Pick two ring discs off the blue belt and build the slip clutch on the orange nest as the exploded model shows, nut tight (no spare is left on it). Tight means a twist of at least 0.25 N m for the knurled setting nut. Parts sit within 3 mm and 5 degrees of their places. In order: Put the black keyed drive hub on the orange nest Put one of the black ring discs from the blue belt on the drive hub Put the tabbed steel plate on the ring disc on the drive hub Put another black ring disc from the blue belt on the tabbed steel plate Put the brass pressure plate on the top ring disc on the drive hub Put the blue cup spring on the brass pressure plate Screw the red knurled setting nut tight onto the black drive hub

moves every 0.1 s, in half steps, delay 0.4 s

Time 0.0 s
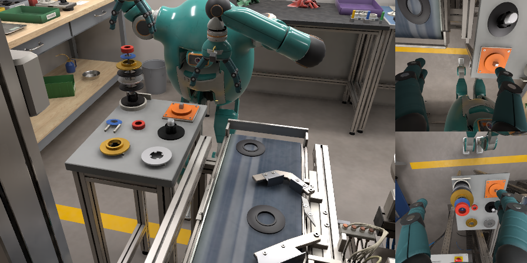C532 R445584541500600499597500476126t500425646i512574647m488574647e402532602 L516617497500600500403500523126t500575645i512426647m488426647e584589494

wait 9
L502500500500502500500t500499500i500501500m500501500
L508496495500512500500t500491500i500509500m500509500e512486505
L515490489500528500500t500488500i500512500m500512500e523470510
L524482482500546500500t500489500i500511500m500511500e531460515
L532478475500560500500t500492500i500511500m500511500e542450522
L538474473500566500500t500494500i500511500m500511500e543448526
Re500498500 L538474473500566500500t500494500i500511500m500511500e539452529
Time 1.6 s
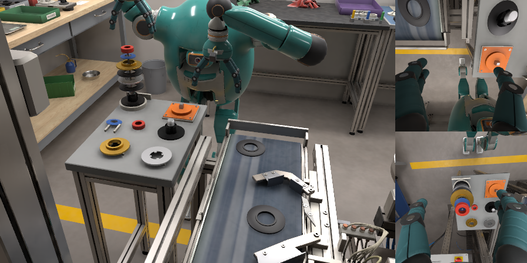C532 R445584541500600499597500476126t500425646i512574647m488574647e402532602 L518616495500600500406500533115t500567646i512434647m488434647e587586495

L536476473502566500500t500494500i500504500m500504500e535458527
L538478473502568500500t500493500i500504500m500504500e526472522
L536472473500568500500t500499500i500501500m500501500e524476520
L536476473500568500500t500497500i500507500m500507500e517486515
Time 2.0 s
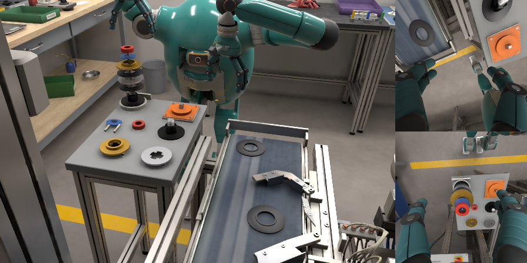C532 R445584541500600499597500477126t500425646i512574647m488574647e402531602 L525610490500600499431500572093t500558646i512448647m488448647e595575500

L536476473500568500500t500499500i500502500m500502500e520486516
L536476475500566500500t500497500i500501500m500501500e518484517
L528480479500552500500t500488500i500508500m500508500e513488513
L519488486500536500500t500497500i500499500m500499500e507492507
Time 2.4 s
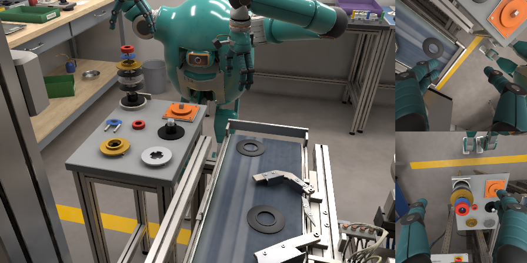C532 R445584541500600499597500477126t500425646i512574647m488574647e402532602 L533605484500600500475500597085t500553646i512452647m488452647e601570505

L509494493498518500500
hold
L500500500
hold
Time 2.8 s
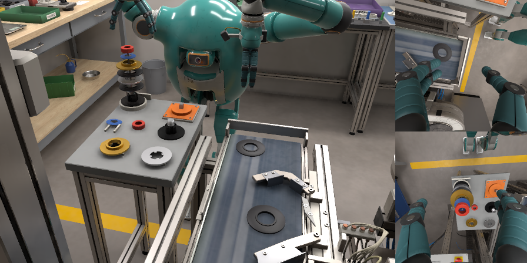C532 R445584541500600499597500476126t500425646i512574647m488574647e402532602 L539601479500600501515499599071t500545646i512457647m488457647e604567507

hold
B500502494
B499506484
B498511473
B497516463
B497520453
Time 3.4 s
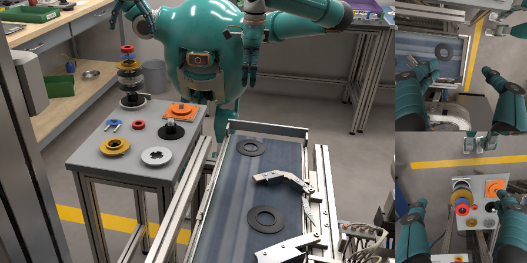C532 R445584541500600499597500476126t500425646i512574647m488574647e402532602 L540601479500600500517500599079t500548646i512453647m488453647e604567507

B497524445
B497526437
B497529431
B497531426
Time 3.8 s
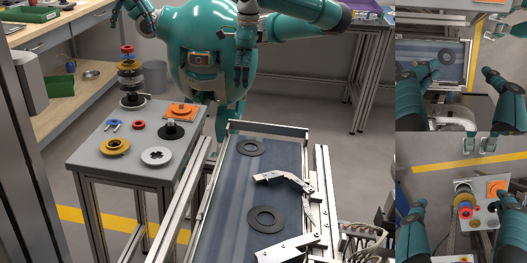C532 R444584547500600499595500467126t500425646i512574647m488574647e409532614 L533601476500600500526500597079t500548646i512453647m488453647e599567497

B496532423
B496532422
B496532423
B497531425
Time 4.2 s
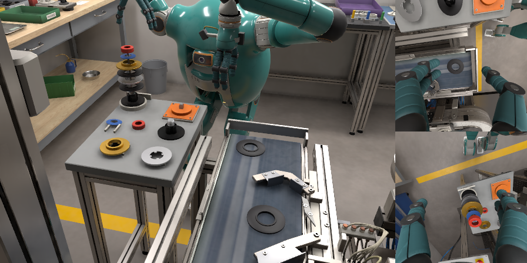C532 R445584559500600499586500450126t500425646i512574647m488574647e425532632 L519601473500600500544500590079t500548646i512453647m488453647e587567479

B497530427
B497528432
B497525439
B497522446
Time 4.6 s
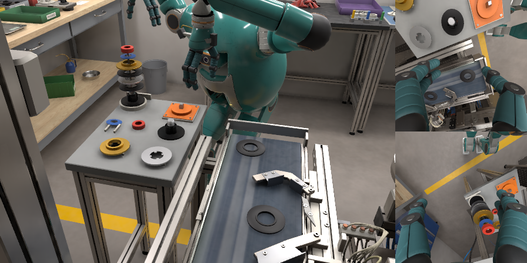C532 R450584574500600499572500431126t500425646i512574647m488574647e447532650 L501601472500600500564500577079t500548646i512453647m488453647e569567462

L498500500 B497519455
B498515466
B498510476
B499505486
